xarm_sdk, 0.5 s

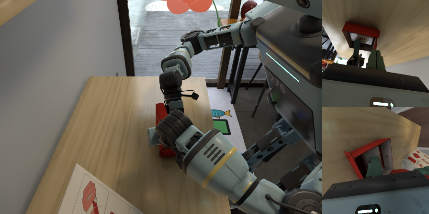R 468 -49 36, 2 72 -70, 2 69 72, 0. L 546 39 121, 2 -57 -82, 100 -1 3, 1. Base. Camera 650 540 703, -15 -74 -65, -98 20 -1
right.set_servo_cartesian([468.1, -49.4, 36.4, 134.1, -0.3, 178.3])
right.set_gripper_position(0)
left.set_servo_cartesian([546.4, 39.3, 121.0, 178.0, 34.8, 88.2])
left.set_gripper_position(8)
base.move(0.0, 0.0, 0.0)

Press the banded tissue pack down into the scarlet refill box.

right.set_servo_cartesian([468.2, -50.0, 31.5, 134.7, -0.7, 178.3])
right.set_gripper_position(2)
left.set_servo_cartesian([537.9, 36.7, 120.9, 178.3, 35.6, 115.5])
left.set_gripper_position(0)
base.move(0.1, -0.1, 0.0)
